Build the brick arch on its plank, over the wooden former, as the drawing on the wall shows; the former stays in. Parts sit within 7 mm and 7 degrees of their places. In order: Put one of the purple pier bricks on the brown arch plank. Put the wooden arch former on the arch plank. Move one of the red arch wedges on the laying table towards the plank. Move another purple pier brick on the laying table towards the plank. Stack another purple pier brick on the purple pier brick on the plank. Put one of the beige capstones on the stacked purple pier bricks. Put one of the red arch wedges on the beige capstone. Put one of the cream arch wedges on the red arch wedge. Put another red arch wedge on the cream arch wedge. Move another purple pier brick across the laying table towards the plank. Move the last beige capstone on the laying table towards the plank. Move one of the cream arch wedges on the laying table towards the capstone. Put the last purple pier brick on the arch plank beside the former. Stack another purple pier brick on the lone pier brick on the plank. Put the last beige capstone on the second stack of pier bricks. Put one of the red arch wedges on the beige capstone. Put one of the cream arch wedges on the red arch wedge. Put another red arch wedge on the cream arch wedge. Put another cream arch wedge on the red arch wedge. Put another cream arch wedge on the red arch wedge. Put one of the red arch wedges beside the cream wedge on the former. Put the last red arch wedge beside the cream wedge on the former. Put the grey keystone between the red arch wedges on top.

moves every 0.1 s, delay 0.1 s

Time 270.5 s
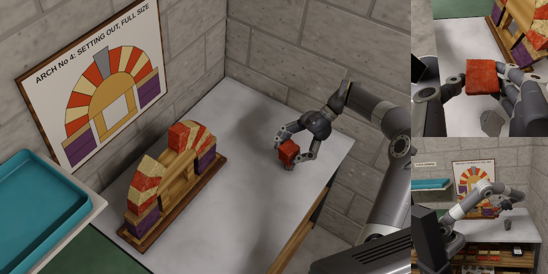C550 R565781467437569465444491582046t500464675i530534678m500534678r470534678e622695400

R456474486502497499500
R456474487502497499500
R455474486502497499500
R456475486502497499500
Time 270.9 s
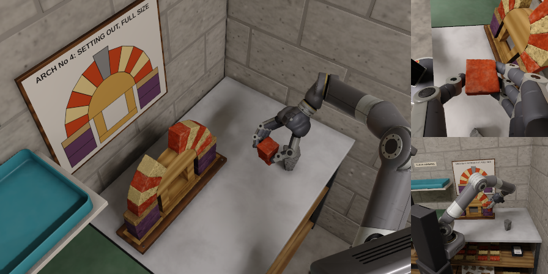C550 R546770460440571464440489579046t500464675i530534678m500534678r470534678e613687395

R456475486501497499500
R455475486501497499500
R455476487502497499500e482494496
R455476487502497499500e482495498
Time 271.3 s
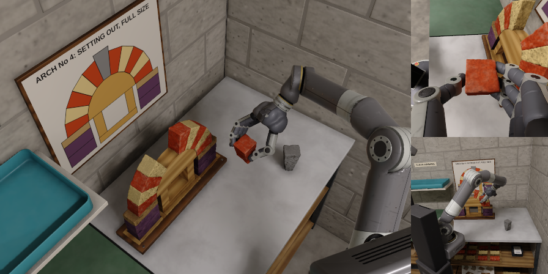C550 R525760454443574463436489576046t500464675i530534678m500534678r470534678e604683393

R455476487502497499500e480497499
R454477487502497499500e479499501
R453478489502497499500
R452479490501497499500
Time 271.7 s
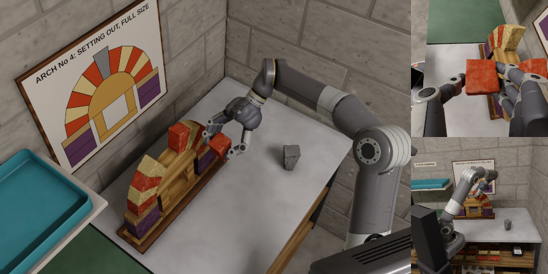C550 R505750449447576462432488572046t500464675i530534678m500534678r470534678e594683393

R451482492501497498500
R450485495502496498500
R450493500501496499500
R451504508501497499500
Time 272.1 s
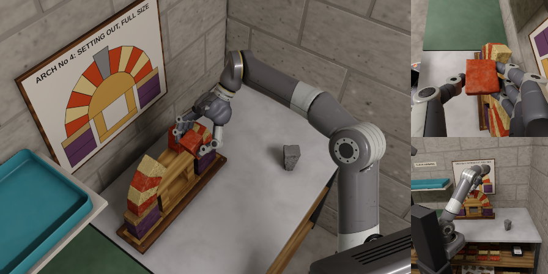C550 R483743446452579461427490568046t500464675i530534678m500534678r470534678e579689400

R456514513501498498500
R464521514500498498500
R476524511
R488523506
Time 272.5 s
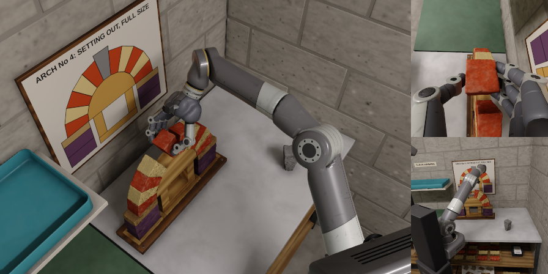C550 R464750451457580459424493565046t500464675i530534678m500534678r470534678e563703409

R496514501501500500500
hold
hold
hold
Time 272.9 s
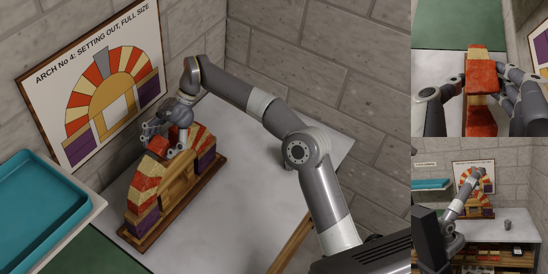C550 R462756451457581459424492565046t500464675i530534678m500534678r470534678e562704410

R501499500
hold
hold
hold
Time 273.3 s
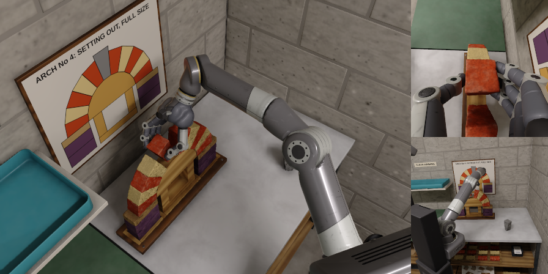C550 R462756451457580459424492565046t500464675i530534678m500534678r470534678e562704410

hold
R499505498
R499510497
R499511497
R499509498
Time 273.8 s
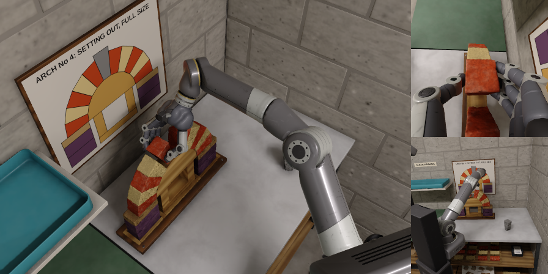C550 R462759451457580459424492565046t500464675i530534678m500534678r470534678e563704410

R499506498
R500504499t500517495i500491498m500491498r500490498
R500502499t500506499i500497500m500497500r500497500
Rt500499500i500501500m500501500r500501500
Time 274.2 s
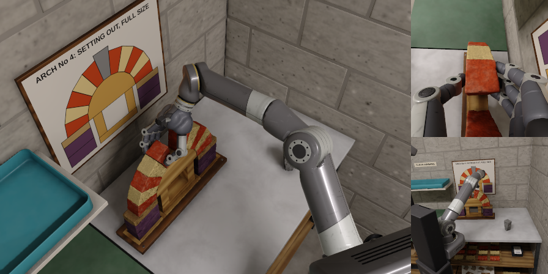C550 R461762450457580459424492565047t500464675i530534678m500534678r470534678e563704410

Rt500498500i500502500m500502500r500502500
Rt500497500i500503500m500503500r500503500
R500500500t500497500i500504500m500504500r500504500
Rt500493500i500507500m500507500r500507500
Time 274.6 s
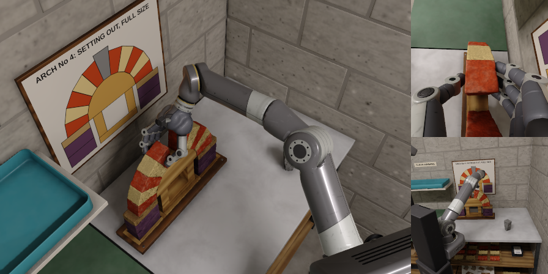C550 R461762450457580459424492565053t500461676i530537678m500537678r470537678e563704410

hold
hold
R501500500i500502500
hold
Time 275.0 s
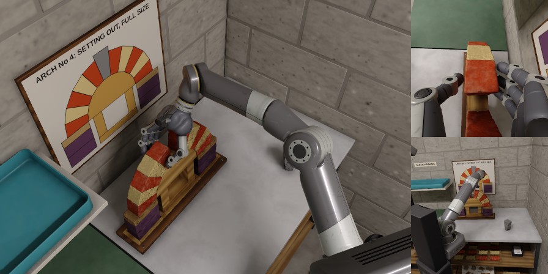C550 R461763450457580459424492565065t500455676i530543678m500543678r470543678e563704410

Rm500501500
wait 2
R502493503
R505484506
R507475509
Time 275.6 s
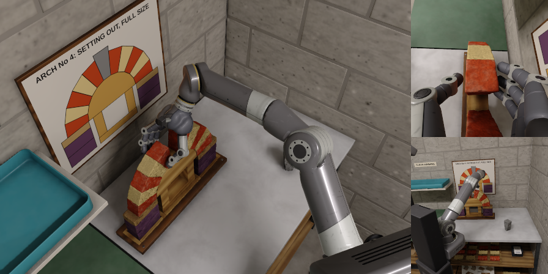C550 R462760451457580459424492565065t500455676i530543678m500543678r470543678e563704410

R509468511
R513462512501501497500
R519459513502503493500
R528469511503505488500
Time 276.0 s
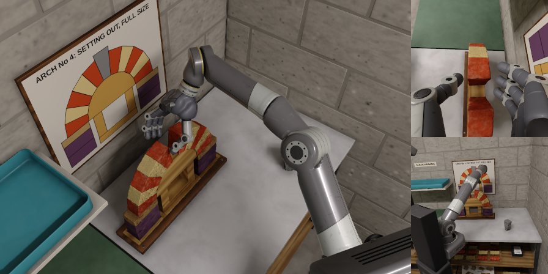C550 R468743457460583462426494567066t500455676i530543678m500543678r470543678e559705409

R536484510503506484500
R540496511503506483500
R542505512503506483500
R542512512503507482500
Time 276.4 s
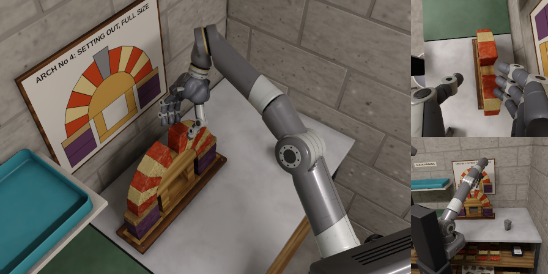C550 R483739461475591469432506573066t500455676i530543678m500543678r470543678e558702407

R542515512503507482500
R540518512503506483500
R539521513503507483500
R538523514504507482500
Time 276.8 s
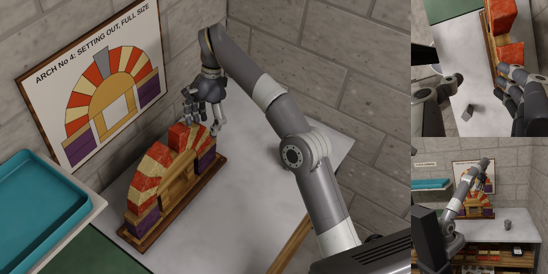C550 R504747468498597475445520581066t500455676i530543678m500543678r470543678e560699405

R536524514504507483500e502500501
R534526514505507483500e502500502
R535528515505506483500
R534528514506506483500
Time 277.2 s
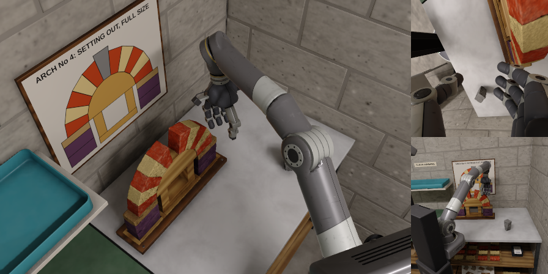C550 R518757473517596480459526587066t500455676i530543678m500543678r470543678e561700406

R533528514506507484500
R534527514507507484500
R534528514507506484500
R533529514507506485500
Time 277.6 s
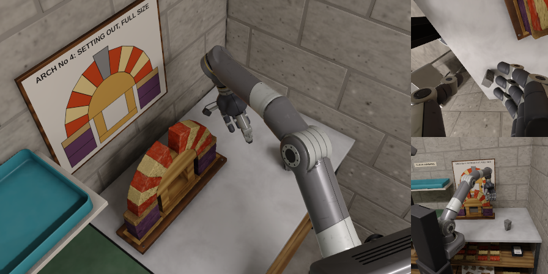C550 R534769480539591485475526593066t500455676i530543678m500543678r470543678e560701407

R533529514508506485500
R533529514508506485500
R533529514509505485500e498511508
R533531514509505485500e498514510
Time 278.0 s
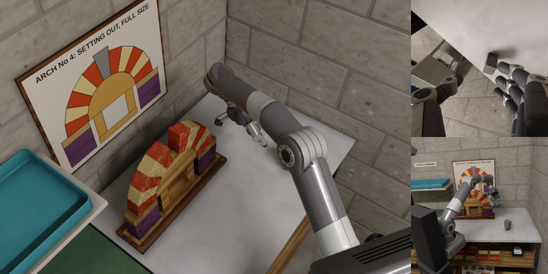C550 R551784487560580492491517598066t500455676i530543678m500543678r470543678e558706410

R534531514509505485500e496516510
R532531513509504486500e495517510
R529530512509503487500e496518509
R523525509507502490500
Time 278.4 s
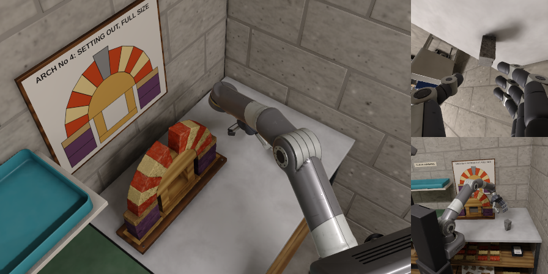C550 R564795492574568496500507600066t500455676i530543678m500543678r470543678e556714415

R517519506505501493500
R509510503
R502503500501500499500
hold
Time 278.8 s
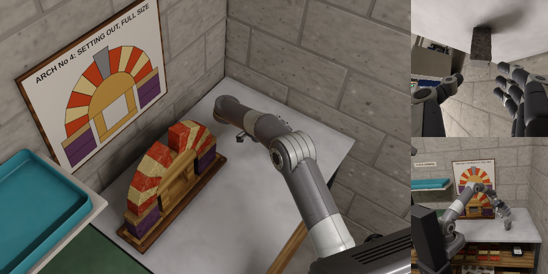C550 R571802495579561498502500600066t500455676i530543678m500543678r470543678e556717416

hold
hold
R500500500
R502506500
R506517500
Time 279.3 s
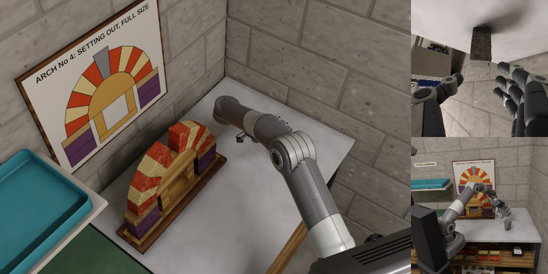C550 R570802495579561499502500600066t500455676i530543678m500543678r470543678e556717416

R511527500
R514534500
R514535500
R512531500
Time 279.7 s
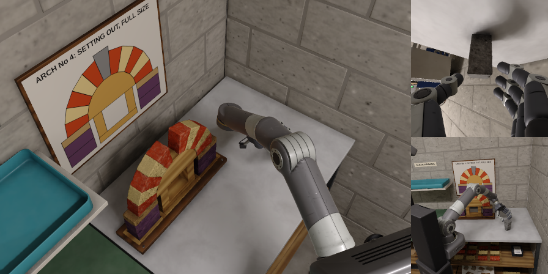C550 R576817495580560498502500600066t500455676i530543678m500543678r470543678e558723420

R510525500t500508500i500491500m500492500r500492500
R507518500t500512500i500488500m500488500r500488500e508507506
R504511500t500512500i500488500m500488500r500488500e507504504
Rt500503500i500498500m500499500r500498500e502501501
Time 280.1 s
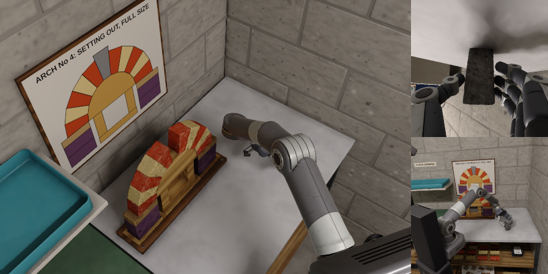C550 R579825495580561498502500600049t500463676i530534679m500534678r470534678e560727423

Rt500508498i500497499m500498499r500497499
Rt500516495i500492498m500493498r500493498
Rt500521493i500489497m500490497r500489497
R500496500t500520494
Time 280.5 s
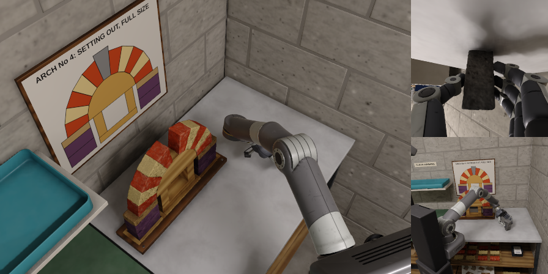C550 R580825495579561499502500600047t500464675i530534678m500534678r470534678e560727423

R500489500t500522494i500487497m500488498r500487497
R499479500500499501500
R495470498500498501500
R491467496500497501500
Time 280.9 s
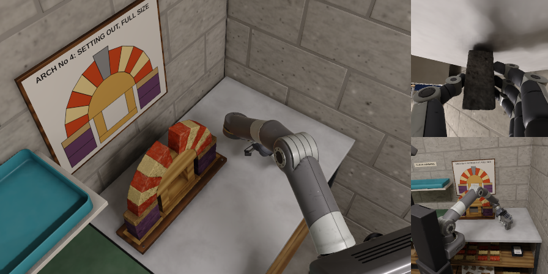C550 R579818494579562500500500600046t500464675i530534678m500534678r470534678e560721420

R487470495500496502500
R489478496500497501500
R495489498
hold
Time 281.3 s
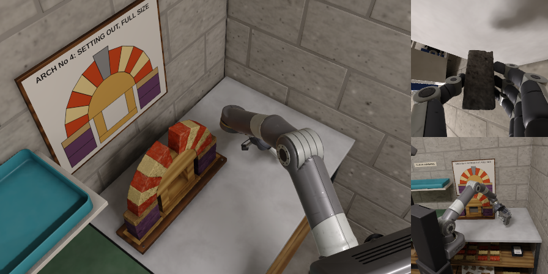C550 R575809493578563503496500600046t500464675i530534678m500534678r470534678e560714416

R501499500500500500500
hold
hold
R490490497500498501500
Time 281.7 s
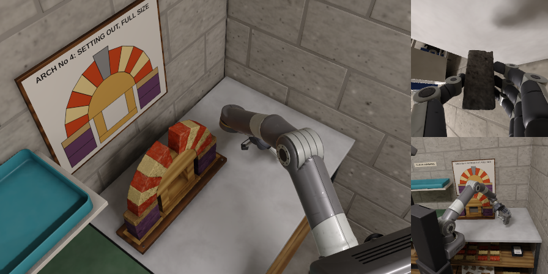C550 R575809493578563503496500600046t500464675i530534678m500534678r470534678e560714416

R479479493499496501500
R470469488500494502500
R465465486500493502500e495477481
R464462486499492502500
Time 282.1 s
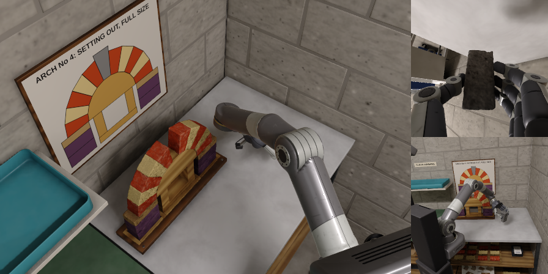C550 R565800490576565509488500599046t500464675i530534678m500534678r470534678e558705409

R462462486499492502500
R461462486500491502500
R462462485500491502500
R463462485500491501500
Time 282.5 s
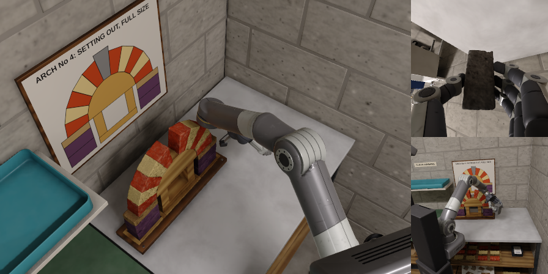C550 R546781483571568520473500596046t500464675i530534678m500534678r470534678e555696399

R463462486500491501500
R462463485500491501500
R462462486500491500500
R462462486500491500500e492493485
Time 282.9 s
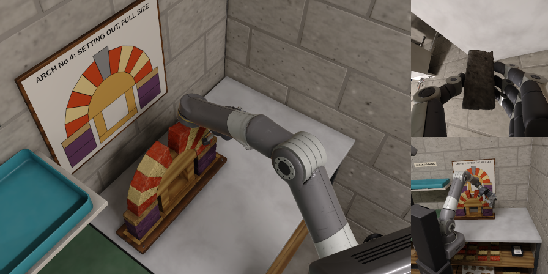C550 R531767478567569528461500592046t500464675i530534678m500534678r470534678e551690390

R462463486501491500500
R462463486501490500500
R461463485501490499500
R461465485501491499500
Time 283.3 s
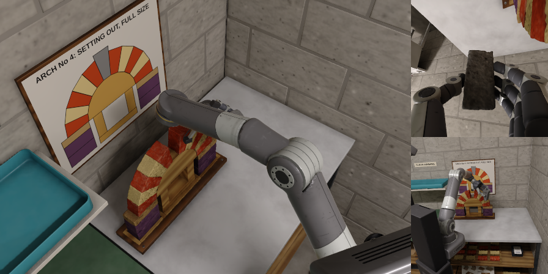C550 R514751472562568539448499585046t500464675i530534678m500534678r470534678e546688383

R460467486501491499500
R459468486502490498500
R457470485502490498500
R454476485502490498500
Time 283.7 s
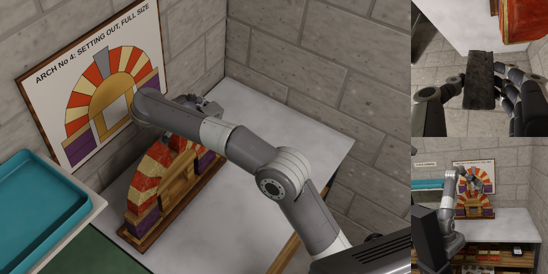C550 R495736466557566549436499576046t500464675i530534678m500534678r470534678e538691377

R452484485502489497500
R450495485502489497500
R453506486503489497500
R468522491502492497500e487514499
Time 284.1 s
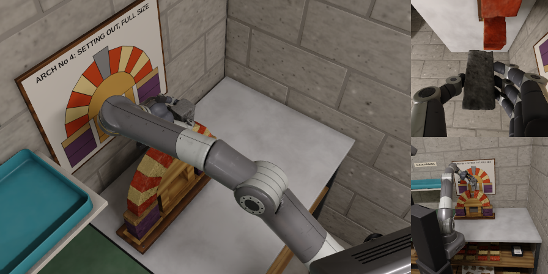C550 R473732459550563559424500565046t500464675i530534678m500534678r470534678e525700373

R486534496501496498500
R497533500
R500525500
R500512499
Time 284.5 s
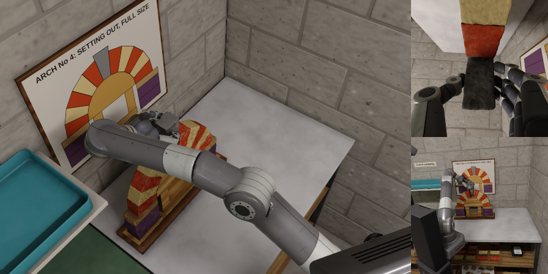C550 R467745458549561563421501561046t500464675i530534678m500534678r470534678e524702375

R501503499
hold
hold
hold
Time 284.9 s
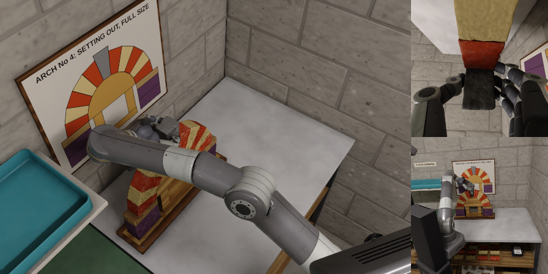C550 R466748458548561563420501561046t500464675i530534678m500534678r470534678e524702375

hold
R501505500501500500500
R501513499
R500515499
